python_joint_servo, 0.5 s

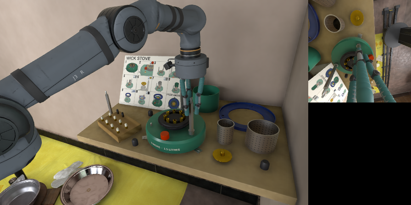R joints 18 2 64 39 -28 93 11, 686 -224 171, 0 0 -100, -85 -52 0, 25. Torso joints 810. Base. Camera 119 -401 523, 77 45 -46, 45 -89 -11
arm.servo_j([0.316, 0.035, 1.114, 0.676, -0.482, 1.617, 0.187])
arm.gripper.move(0.025)
torso.move(0.810)
base.move(0.000, 0.000, 0.000)

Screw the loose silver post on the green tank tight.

arm.servo_j([0.414, -0.092, 1.135, 0.634, -0.496, 1.651, -0.872])
